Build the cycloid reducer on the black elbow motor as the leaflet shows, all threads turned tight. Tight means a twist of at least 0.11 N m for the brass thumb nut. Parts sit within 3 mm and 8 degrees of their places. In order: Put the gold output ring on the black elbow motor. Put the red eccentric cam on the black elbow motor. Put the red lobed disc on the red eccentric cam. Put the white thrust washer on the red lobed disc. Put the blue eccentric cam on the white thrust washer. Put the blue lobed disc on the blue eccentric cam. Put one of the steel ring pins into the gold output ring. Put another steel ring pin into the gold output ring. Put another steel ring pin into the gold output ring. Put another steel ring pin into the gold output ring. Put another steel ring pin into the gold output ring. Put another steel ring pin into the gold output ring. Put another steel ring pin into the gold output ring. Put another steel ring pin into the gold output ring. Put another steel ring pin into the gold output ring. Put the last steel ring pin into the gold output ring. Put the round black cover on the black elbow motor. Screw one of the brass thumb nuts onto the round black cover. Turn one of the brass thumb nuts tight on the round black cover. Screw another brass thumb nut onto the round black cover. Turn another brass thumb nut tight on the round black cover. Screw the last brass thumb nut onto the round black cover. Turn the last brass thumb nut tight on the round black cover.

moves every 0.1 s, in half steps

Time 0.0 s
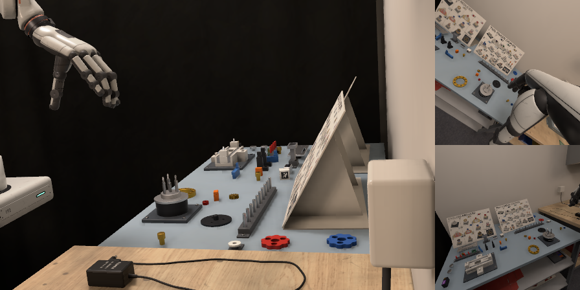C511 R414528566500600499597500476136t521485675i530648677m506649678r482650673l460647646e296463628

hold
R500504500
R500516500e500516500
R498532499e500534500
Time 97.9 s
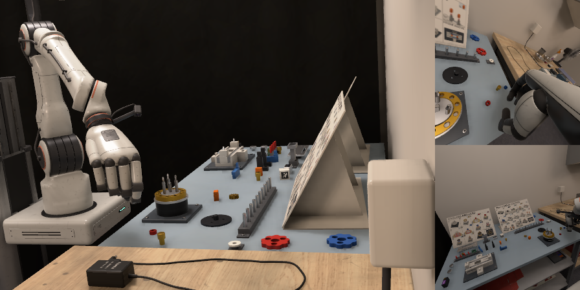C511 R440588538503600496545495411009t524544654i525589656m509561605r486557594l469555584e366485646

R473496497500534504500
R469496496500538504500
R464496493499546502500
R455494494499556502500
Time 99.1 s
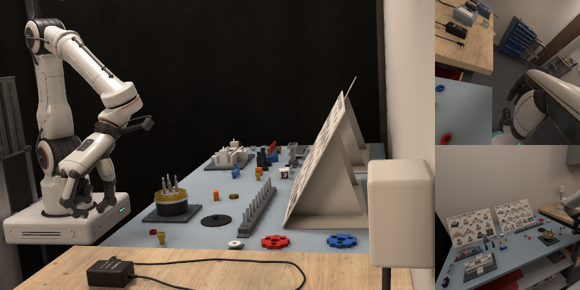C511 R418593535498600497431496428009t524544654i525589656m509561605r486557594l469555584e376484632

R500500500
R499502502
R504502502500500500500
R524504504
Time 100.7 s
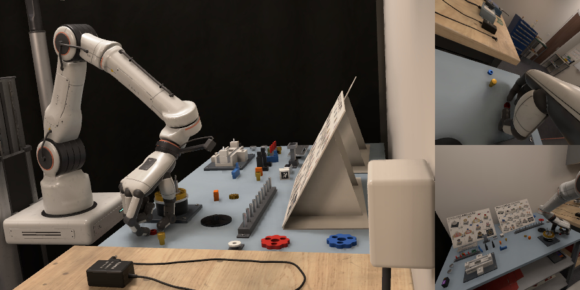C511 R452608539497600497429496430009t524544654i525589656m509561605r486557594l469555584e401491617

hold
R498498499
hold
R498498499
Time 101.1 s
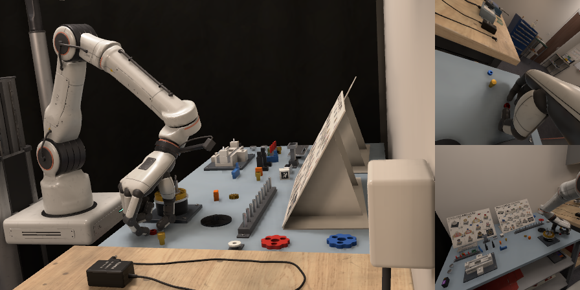C511 R452608539497600498429496430009t524544654i525589656m509561605r486557594l469555584e401491617

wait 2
Rt500503500i500497500
Rt500505500i500495500
hold
Rt500503500i501495500
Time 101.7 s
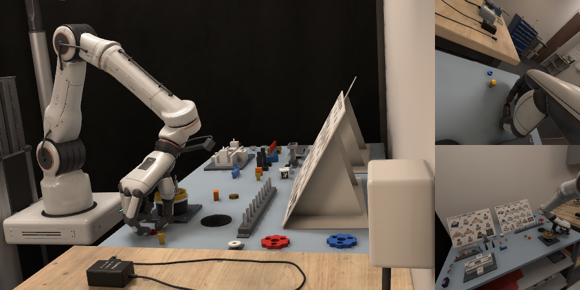C511 R452608538497600498429496430003t524549654i525585657m509561605r486557594l469555584e401491617

Rt500502500i501495500
Rt500502500i501495500
Rt500498500i500499500
Rt500502498i500497498m500500499r500500499l501501499
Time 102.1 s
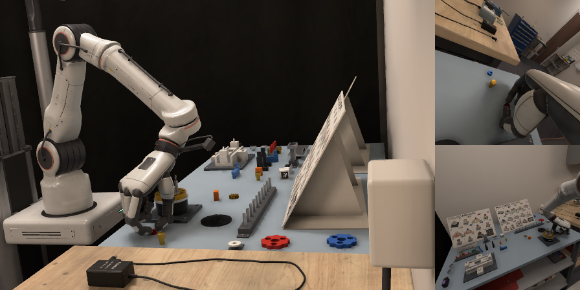C511 R452608538497600498429496430002t524548655i526582657m509561605r486557594l469555584e401491617

Rt501505497i501495497m500500496r500500496l501501496
Rt500503498i500497498m500500495
R497496501t501505498i501495498m500500495r500500496l501501496
R497488501t500504499m500500495r500500496l501501497
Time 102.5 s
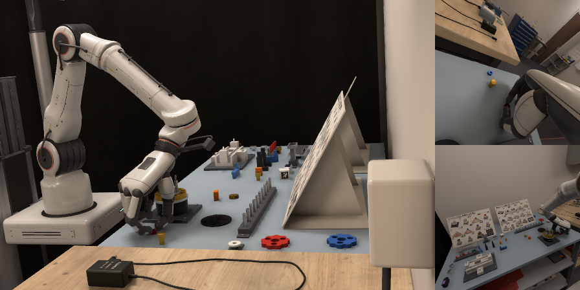C511 R451608539497600498429496430002t524548654i526581657m509562599r486557589l470557580e401491617

R499474502i501496499m500500496r500500496l501501497
R501450503501492498500m500500496r500501496l500501497
R501428507500484500500t501505498m500500496r500501496l500501497
R505412528500476500500i500496498m500500496r500501496l500501497
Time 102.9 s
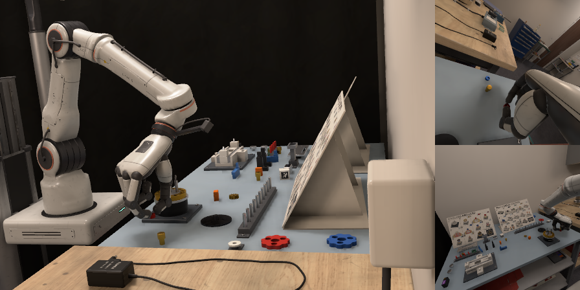C511 R452595540498600498435497424001t524549655i526581657m509562594r486558584l470558576e395489621

R513408551500468500500t501506498i501495497m500501496r500501496l500501497
R521422574500468500500t501507497i501494496m500501497
R527444590500468500500t501508497i501493496m500502498r499502498l500501498
R529462600502470501500t501509496i501492496m500501498r499502498
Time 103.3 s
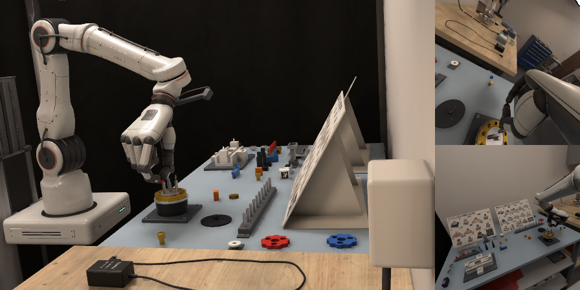C511 R457580557499600496456496410002t524548655i526581657m509563590r486560581l469559573e381485632

R527476599502472501500t501510496
R521510572502474501500r500501499
R511538540502480501500
R504534517504490500500
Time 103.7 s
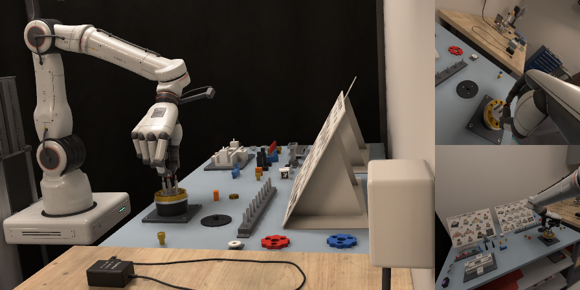C511 R461583570498600495471495404002t524549655i526581657m509564589r486561580l469559572e375484636

hold
hold
Rt501507497i501494497
Rt501504498i501496498
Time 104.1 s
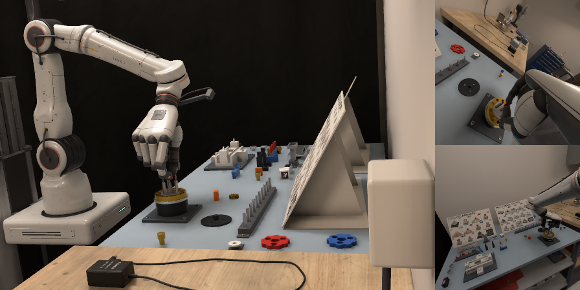C511 R461583571499600497472497404002t524549655i526581657m509564589r486561580l469559572e375484636

hold
R499500497m500500501
R499502497
hold
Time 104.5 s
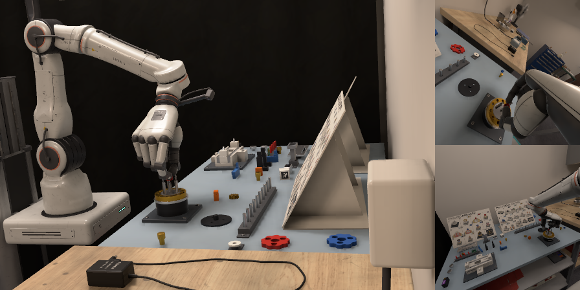C511 R461584570499600497472497404002t525549655i526581657m509564590r486561580l469559572e375484636

hold
hold
R498500499498498499500
R498502499
R498506499500498500500
